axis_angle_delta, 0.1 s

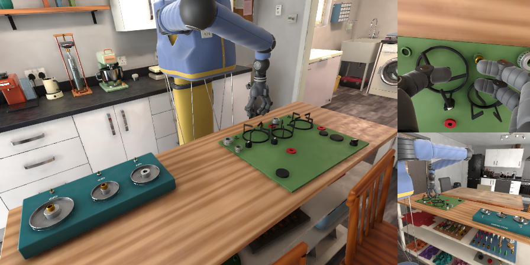R 537 -14 101, -1 -1 -100, 1 100 -1, 35, tips 0 -29 159, 15 28 160, -15 28 160. Base. Camera 1282 -838 584, -76 46 -47, 55 83 -7

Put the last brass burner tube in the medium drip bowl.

position: -0.2 3.3 -2.6; rotation: 0.84 -0.53 0.13 0.3; gripper: 3.5; thumb: 0.0 0.0 0.0; index: 0.0 0.0 0.0; middle: 0.0 0.0 0.0
base: 0.0 0.0 0.0
